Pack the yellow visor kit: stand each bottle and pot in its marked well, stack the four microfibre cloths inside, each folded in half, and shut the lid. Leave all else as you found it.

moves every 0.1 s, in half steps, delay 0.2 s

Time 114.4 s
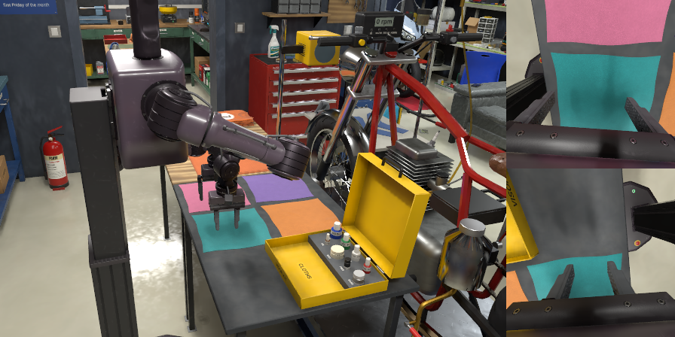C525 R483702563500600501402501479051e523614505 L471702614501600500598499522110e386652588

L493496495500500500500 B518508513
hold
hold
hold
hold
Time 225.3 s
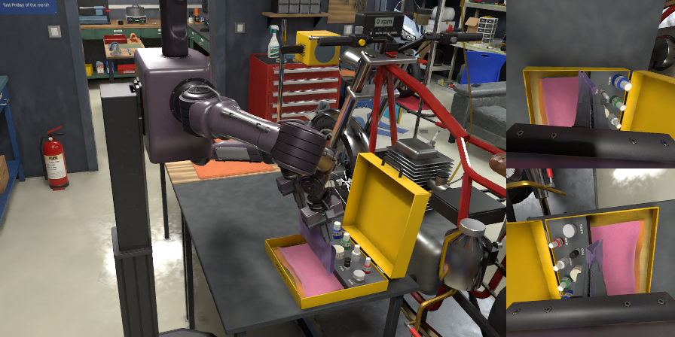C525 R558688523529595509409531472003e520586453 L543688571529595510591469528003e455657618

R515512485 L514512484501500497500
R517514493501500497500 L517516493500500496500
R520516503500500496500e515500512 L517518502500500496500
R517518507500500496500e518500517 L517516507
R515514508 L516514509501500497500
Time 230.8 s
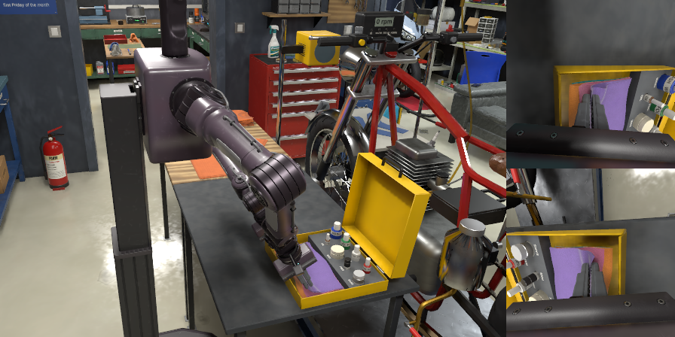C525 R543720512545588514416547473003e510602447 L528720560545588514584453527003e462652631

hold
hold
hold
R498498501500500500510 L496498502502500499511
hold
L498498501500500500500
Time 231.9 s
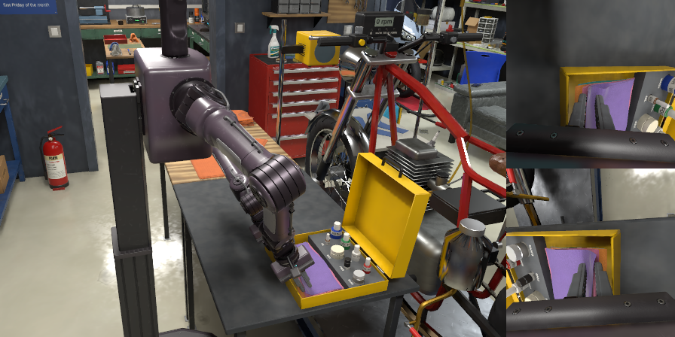C525 R542721511545588514416547473013e510602447 L526721560545588514584453527014e463652631

R489484501 L490484498
R487478500 L488478499
R487474498 L487476498
R490474498 L488476499
R491478500501500502504 L491478500499500503503
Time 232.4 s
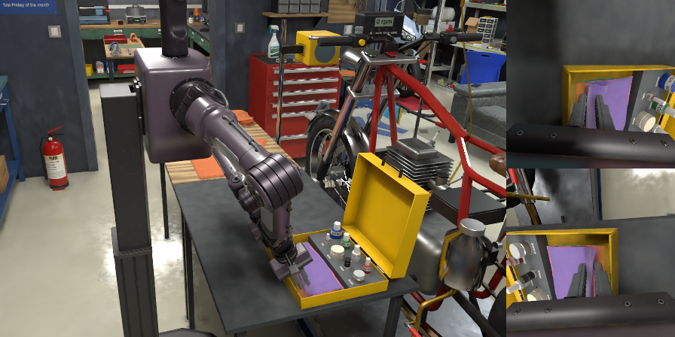C525 R540718511545588514416547473013e508601445 L525718559545588514584453527014e462652632

R495482503499500507500 L495482503498500505500
R499484503497500511511 L499484503497500511511
R503482505494500514500 L503482505495500516500
R504480507494500519513 L504480507494500519511
R505478509495500521500 L506478508494500519500
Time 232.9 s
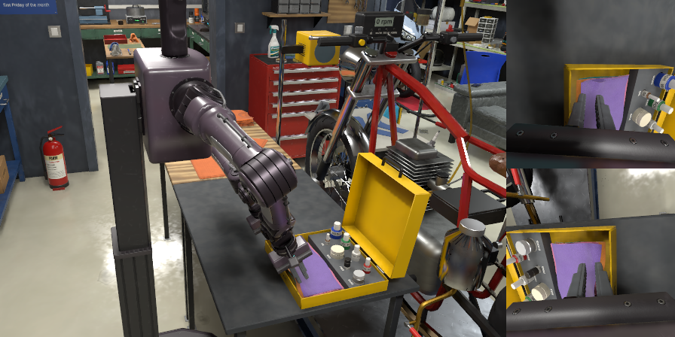C525 R539713511541590513414543472013e505597443 L523713559542590514586456527015e459653632

R505476509493502522507 L506478508494500519507
R505478509492502520500 L505478509494500519500
R506480506493500517505 L505480509495500516505
R503482505495500516500 L504482507496500514500
R501484506496500514504 L503486505498500513503
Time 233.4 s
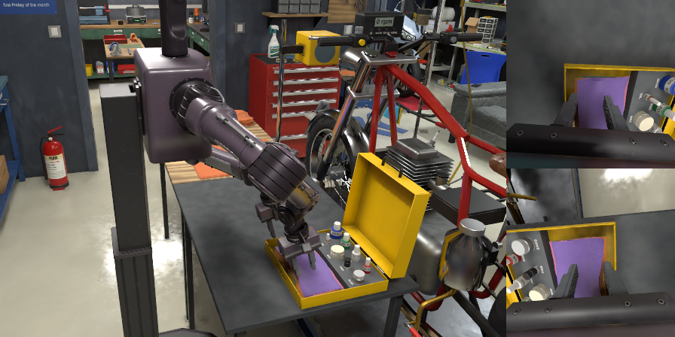C525 R540707513523597508407524471040e511596446 L525707561523597507593476529040e448659620

R500486504497500511500 L500488504498500510500
R500490504498500508500 L500488504498500508500
R500492504498500505500 L500492504498500505500
R499494503 L499494503
R498496501498500501500 L497496504500500500500
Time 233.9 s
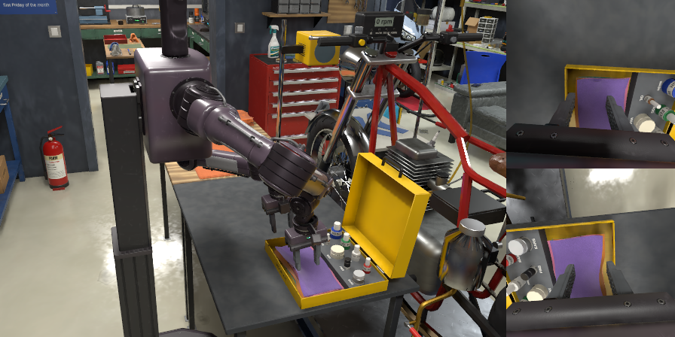C525 R542703514511599504405512470049e515596450 L527703562511599504595488530048e446659611

L498498501500500500503
hold
hold
hold
hold
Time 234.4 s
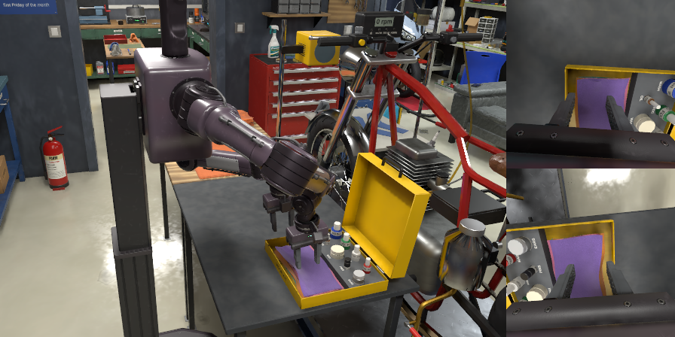C525 R542703514510599503405510470049e516596450 L527703563510599504595489529050e446659610

hold
B495500500
B483500499
B468500499
B458500499
B457500499
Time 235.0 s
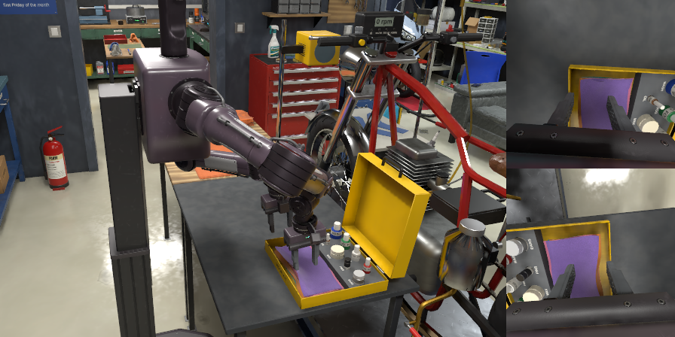C525 R539703513509600503405510470049e513596449 L524703561509599504595490529051e443659609

B466501499
B482501499
hold
hold
hold
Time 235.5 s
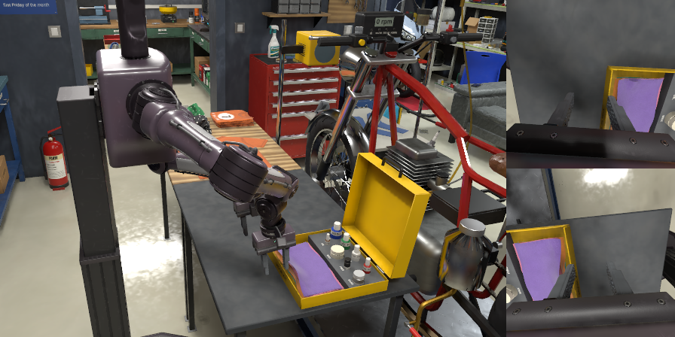C525 R518702506511599504405511471049e495596443 L504702555511599504595488529051e426659603

hold
hold
hold
L496498502
hold
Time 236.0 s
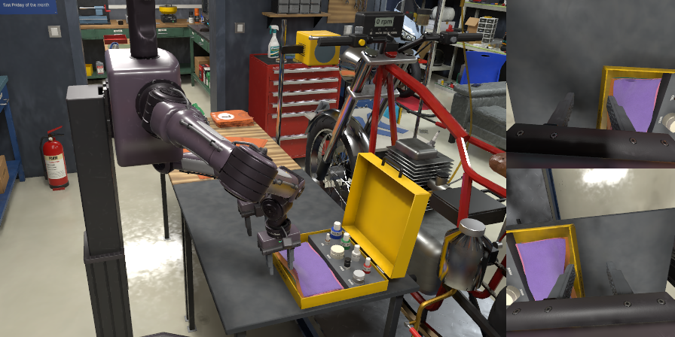C525 R521702507510599503405510471049e495596443 L506703555510599504595489529051e426659604

hold
R505492504501500497500 L496498509
R506480508502500495500 L487496518
R512470514502500492500 L481496528
R520462521503500489497 L478498539
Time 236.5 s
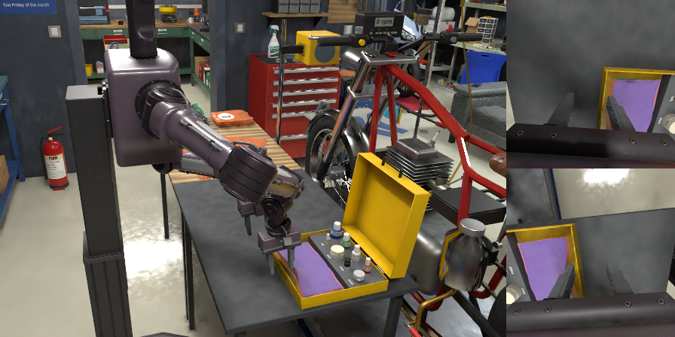C525 R522702508510599504405511471049e495596443 L507703556510599504595489529051e426659604

R530452527502500487500 L475498552
R537442530503500485500 L474496561498500501500
R544432536506500481497 L469494571
R549426537507500478495 L463494576501500502500
R549424537506500477500 L460494582501500502500
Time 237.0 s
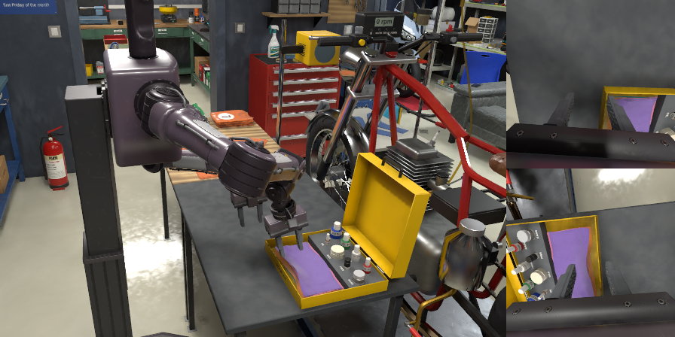C525 R529691513521598507407522471046e495593443 L501702568510599503595490529051e416660608

R551422541506500477500 L459494585
R554422542505500479500e523480517 L461494584
R554424542506500481495 L463494580499500503500
R557426540506500481500 L465494575
R557428540505500484500 L466494568
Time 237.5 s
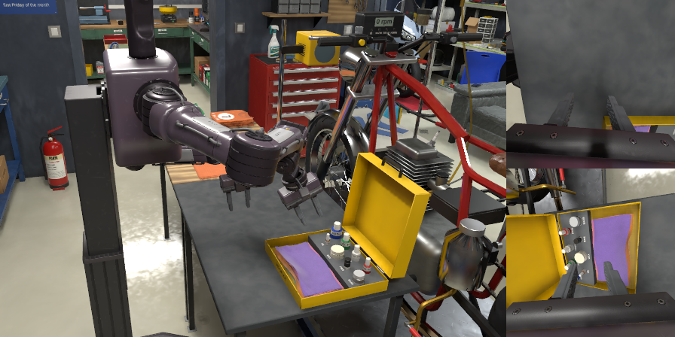C525 R545668525542590513414544473036e498589445 L489700593509600503595491529051e399659609

R558428542505500484500 L470494559
R560430541503500485495 L478496548
R560430541503500485500 L486498530
R561430542506500486500e524476533 L492498515
R559434539504500486500 L494498510
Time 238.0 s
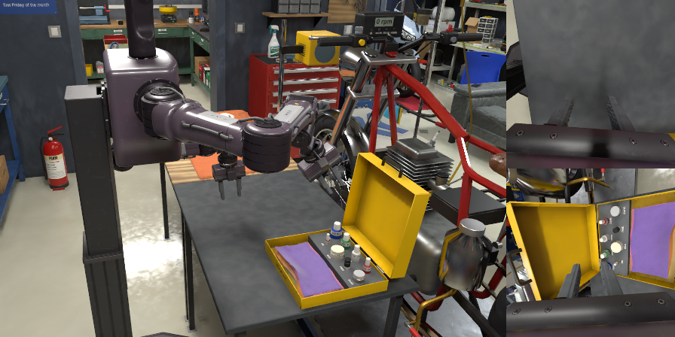C525 R562648536555582517422558476031e505585452 L482699609508600502595492529051e389657602

R555436536503498485496 L491498516
R553446535505498484500 L482496534
R553458531504500486500 L473494551
R552474529502500492500 L471494552
R553488526 L475496547
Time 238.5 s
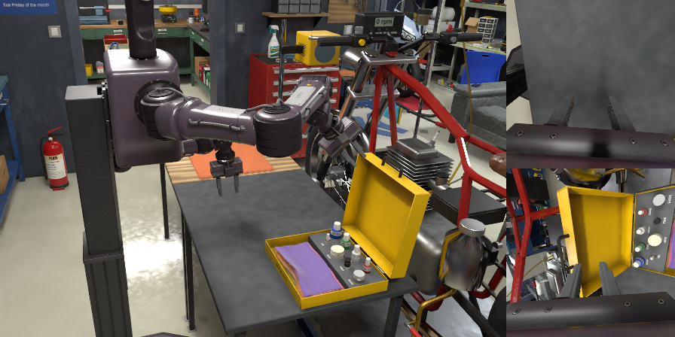C525 R579632547565573521431569478027e510580461 L479698615508600502595492529051e388657599

R552502525 L479498538
R552510522 L484500529
R549516519 L490500515
R542516516e512500532
R534514514
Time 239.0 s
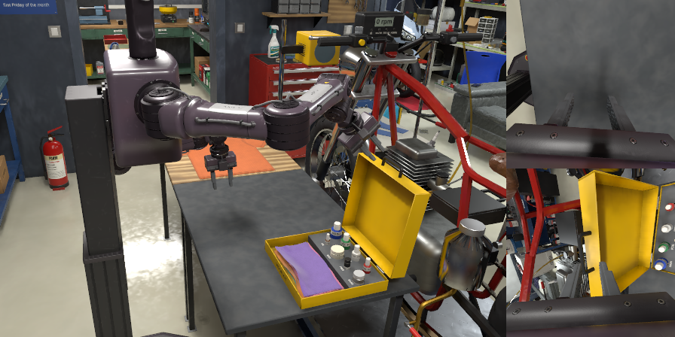C525 R595632554567571522432570478027e515580470 L474698625508600502595492529051e387655590

R526508511
R518508509
R513504507 L498498501
hold
R498498501
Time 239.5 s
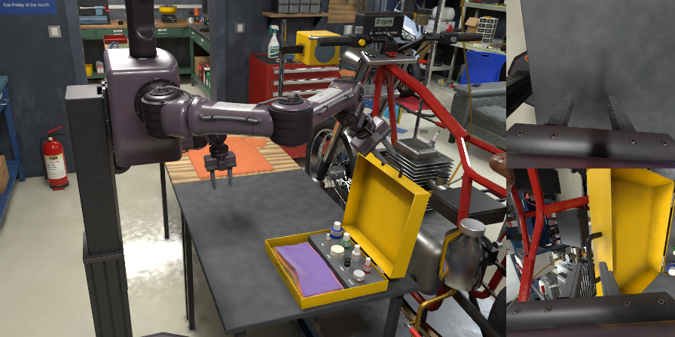C525 R603635557567571522432570478027e518581477 L474698625508600502595492529051e387654590

hold
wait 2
R501502502
R505506502499500498497
R509512504
R514516504
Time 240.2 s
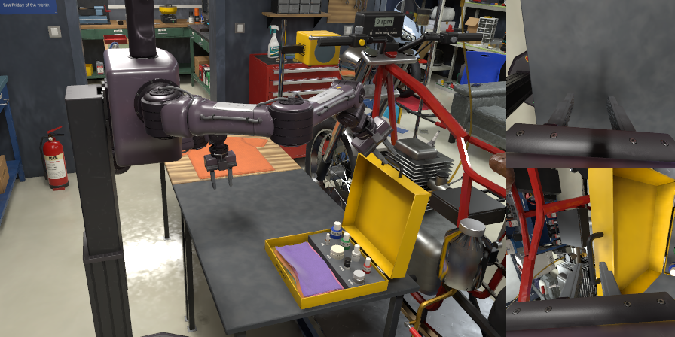C525 R604636557567571522432570478027e518581478 L474698626508600502595492529051e387654590

R516518505
R514516506502500499500
R512514505
R509512504
R506508503
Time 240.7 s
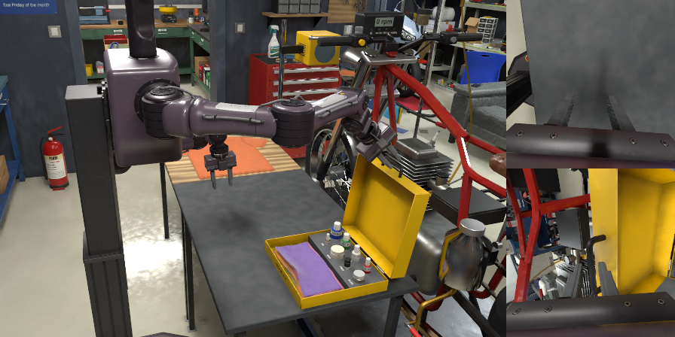C525 R608640558567571521433571478024e519583481 L474698626508600502595492529051e387654590

R504504503
R501500502
hold
R497498499
hold
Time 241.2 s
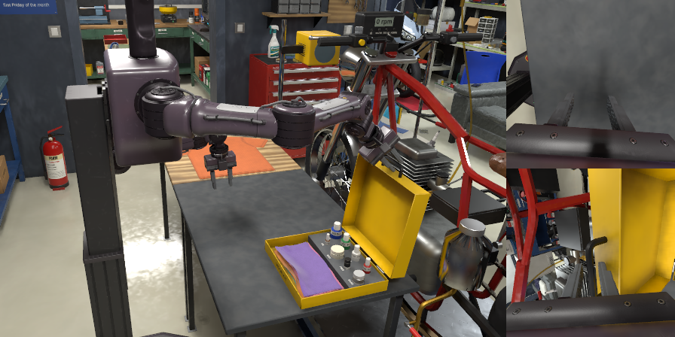C525 R611643559567571522433571478024e520585483 L474698626508600502595492529051e387654590

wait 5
R497498499500500500495
hold
hold
hold
R496498500500500500495
hold
R497498499500500500496
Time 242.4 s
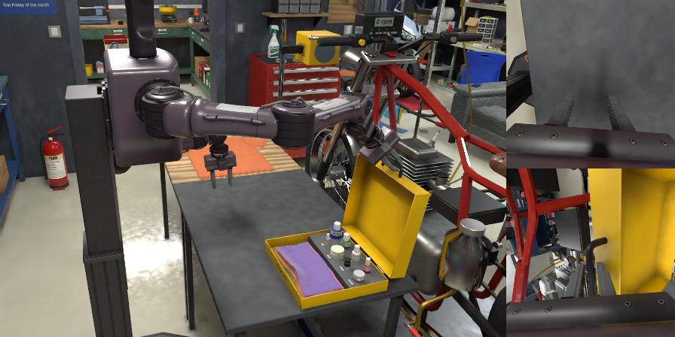C525 R611643559567571522433571478014e520585483 L474698626508600502595492529051e387654590

R497498499
R500494500499500498497
hold
R500494500502502499500
hold
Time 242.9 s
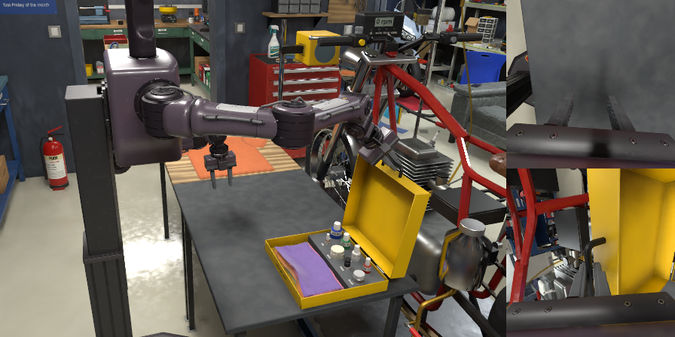C525 R611643559567571522433571477009e520585483 L474698626508600502595492529051e387654590

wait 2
R495494498
R487492498
R478492493
R470490491
R463490490
R458490488
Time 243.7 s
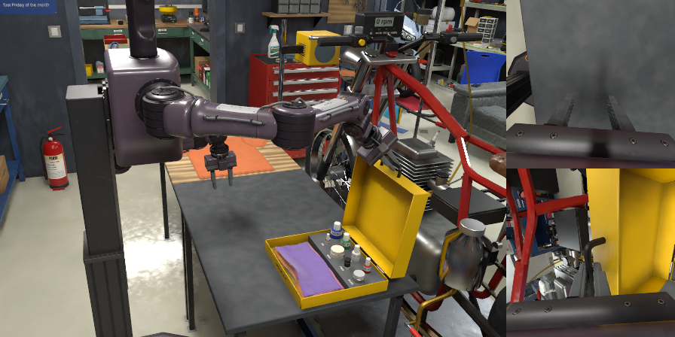C525 R609643558568570521433571478009e519585481 L474698626508600502595492529051e387654590

R450492486
R444492484e488494468
R441494482e487496466
R438496481e487496466
R438498481
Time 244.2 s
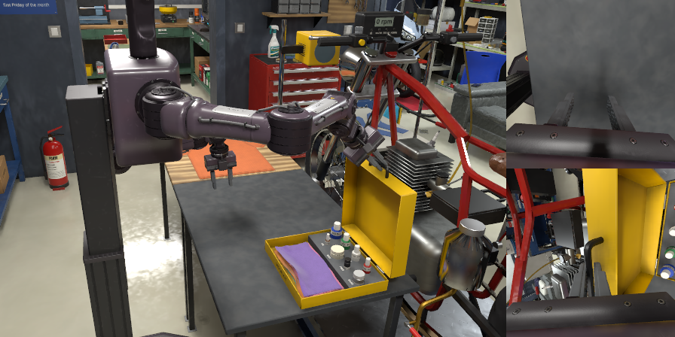C525 R597642555568570521433571478009e516584472 L474698626508600502595492529051e387654590

R438502481
R439504483
R439506483
R439510483
R438512481
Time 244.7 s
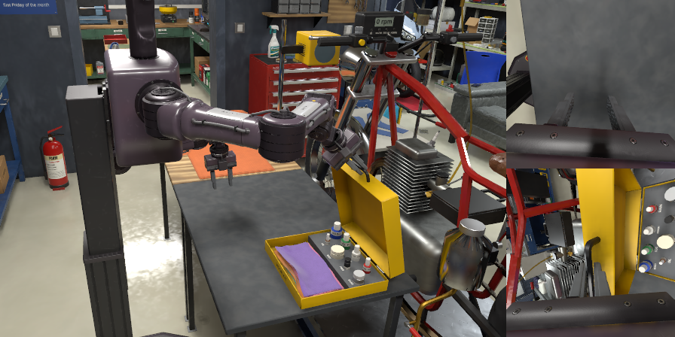C525 R581643549568570521433571478009e512584462 L474698626508600502595492529051e387654590

R439516483
R439518483
R441522483
R442524485e486504482
R442528485501500502505e486502482
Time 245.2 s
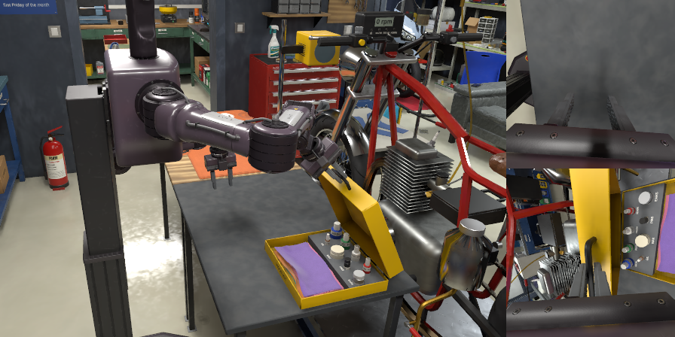C525 R565648544568570521433571478009e507587455 L474698626508600502595492529051e387654590

R444530484
R447534485 L496500502
R450534486
R450538486
R452540487
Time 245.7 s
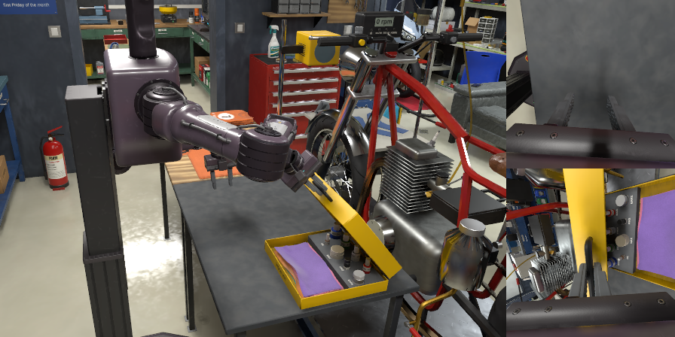C525 R552656540568570522433571479010e502589449 L474698625508600502595492529051e387654590

R455542488
R456544489
R459546490
R461548491
R462548493e499506498
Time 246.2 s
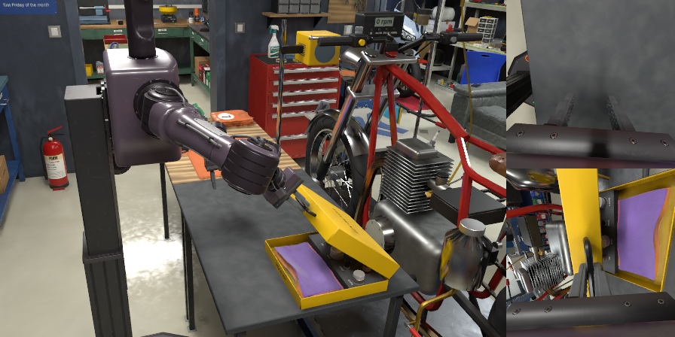C525 R539668536568570522433571479010e496593444 L474698625508600502595492529051e387654590

R465548494e506514508
R469548494e508528511
R470550495e508538516
R473550496e504546516
R476550497499498498505e502548517
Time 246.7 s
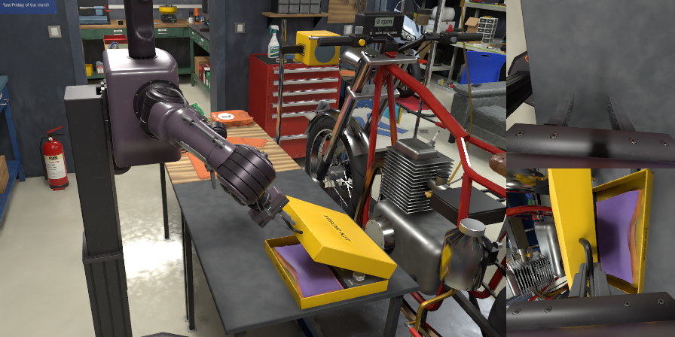C525 R530682532567571522432571479009e495597444 L474698625508600502595492529051e387655590

R480548497e499544516
R481542499e496540514
R484536499e495534512
R487536500e499526512
R488530499e500522513
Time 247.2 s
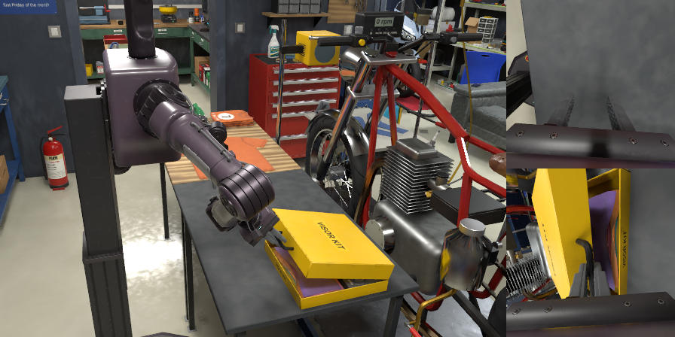C525 R524695531568570522433571479009e495609448 L474698626508600502595492529051e387654590

R489526501e498520508
R492522502498500501500e494520506
R492518502e493516504
R494512501
R495510503
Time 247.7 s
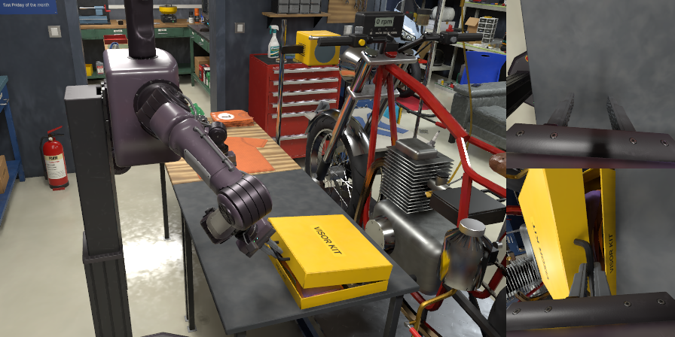C525 R522705530568570522433571479009e494616450 L474698626508600502595492529051e387655590

hold
hold
hold
R496500502
R495504503
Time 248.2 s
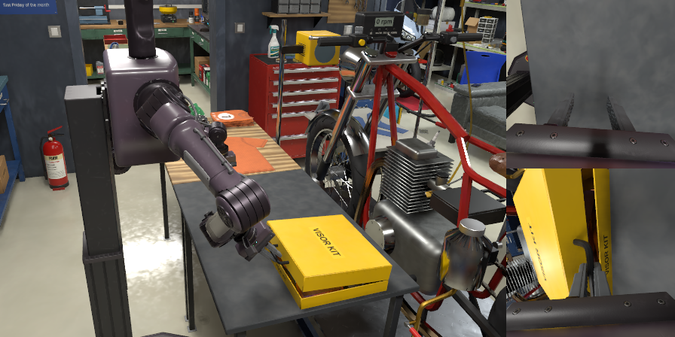C525 R521708530568570522433571479009e494617451 L474698625508600502595492529051e387654590

R495508503
R495508503
R495508503
R495508503
R495508503
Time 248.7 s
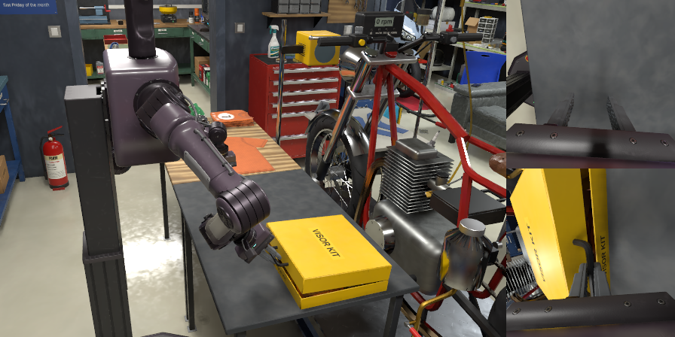C525 R521710530568570522433571479009e494619452 L474698625508600502595492529051e387654590

R495508503
R495510503
R495510503
R496508502
R496506502
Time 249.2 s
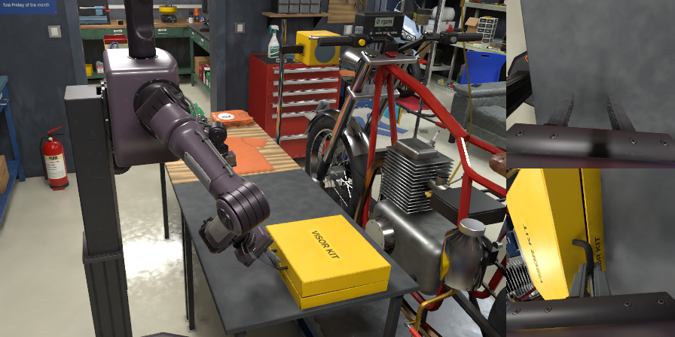C525 R521713530568570522433571479009e494620453 L474698626508600502595492529051e387654590

R496510502
R496496502
hold
hold
hold
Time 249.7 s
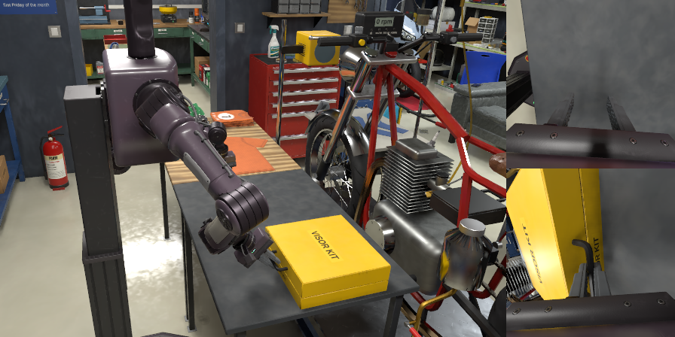C525 R521714530568570522433571479009e494621453 L474698626508600502595492529051e387654590

hold
hold
R496500502500500500510
R496500502500500500506
hold
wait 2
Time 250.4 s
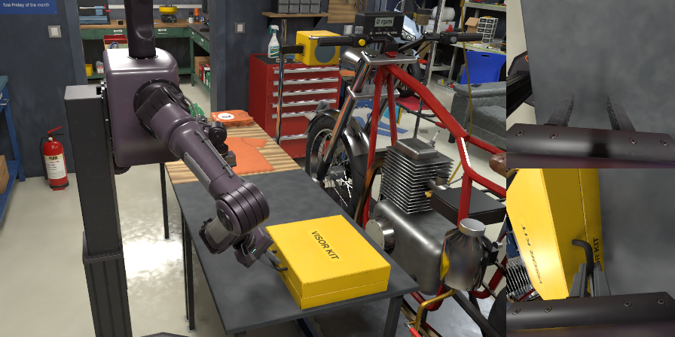C525 R521714530568570522433571480009e493621453 L474698625508600502595492529051e387654590

hold
R496496500
R492492498
R486486496
R479478495
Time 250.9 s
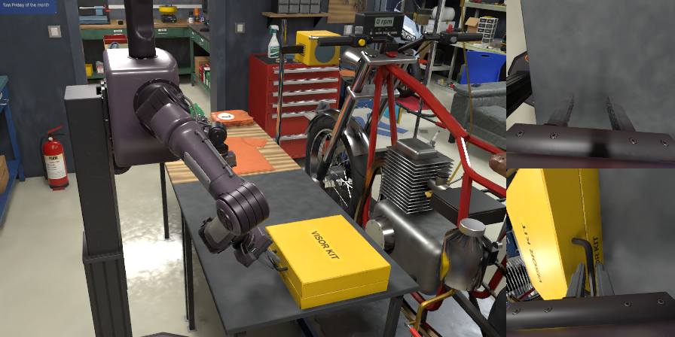C525 R520714530567571522433571479015e493621453 L474698626508600502595492529051e387654590

R474474493498500501508
R474474489497500504500
R475474486497500511524
R474472485495500516500
R475470482493500517539
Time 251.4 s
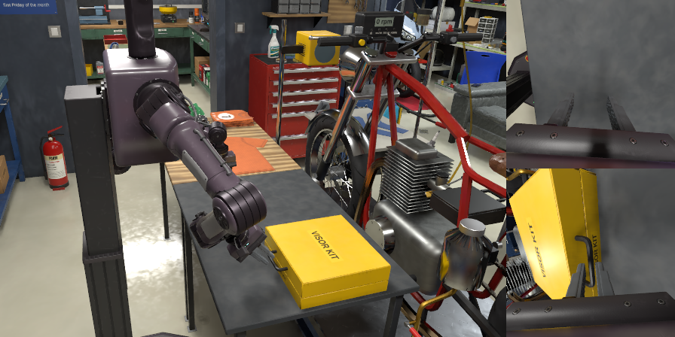C525 R515708528566572521432570478015e492619450 L474698626508600502595492529051e387654590

R472470481494500519500
R473472483496500518526
R475474484495500516500
R477476487495500516510
R480478488496500514500
